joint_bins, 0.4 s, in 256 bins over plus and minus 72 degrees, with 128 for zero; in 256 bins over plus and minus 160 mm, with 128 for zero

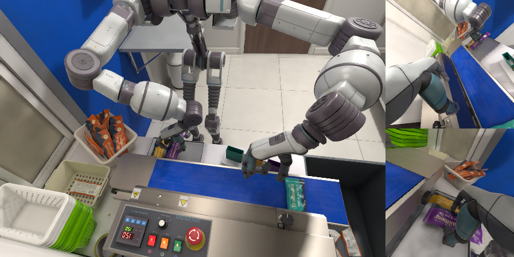R joints 107 5 -122 106 -108 99 16, 536 41 54, 21 2 -98, 9 -100 0, 33, tips 22 20 141, 24 92 138, 9 56 80. L joints 76 74 -48 96 -71 68 109, 689 458 326, 30 5 -95, -18 98 -1, 48, tips 22 -11 153, 22 -106 155, 9 -54 93. Torso joints 492. Base. Camera 985 414 916, -55 -29 -79, -32 94 -12

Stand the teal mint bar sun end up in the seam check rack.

132 134 142 131 151 137 144 39 128 128 128 128 128 128 128 128 128 115 138 129 117 144 128 99 104 128 128 128 128 128 128 128 128 128 128 128 128 128
